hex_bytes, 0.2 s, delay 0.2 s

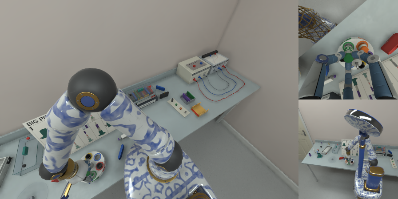R -311 678 63, -1 100 1, -82 -1 57, 20, tips 0 -17 146, 15 9 146, -16 10 146. Base. Camera 1597, 0 78 62, 100 0 0

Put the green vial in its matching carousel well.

8058028A3800800800F61800800800800800800800800800800800800
